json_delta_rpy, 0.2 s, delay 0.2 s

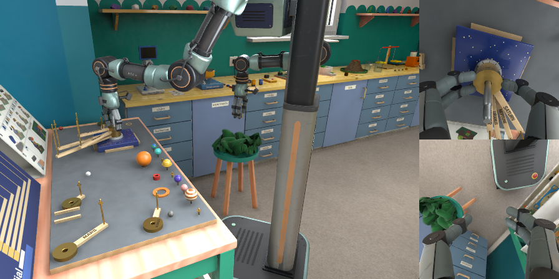R 175 -255 46, 0 -3 -100, 13 99 -3, 60, tips 0 -39 146, 12 38 146, -12 38 146. L 547 208 74, 0 0 -100, -84 54 0, 39, tips 0 27 130, 12 -28 131, -12 -28 131. Base. Camera -165 1058 477, 33 -86 -39, -93 -36 1

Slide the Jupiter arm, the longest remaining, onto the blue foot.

{"left": {"position": {"x": 0.5, "y": 0.6, "z": -0.5}, "grip": 0.32, "thumb": {"thumb_x": 0.0, "thumb_y": 19.2, "thumb_z": 8.3}, "index": {"index_x": 0.0, "index_y": -14.6, "index_z": 4.8}, "middle": {"middle_x": 0.0, "middle_y": -13.6, "middle_z": 4.8}}}
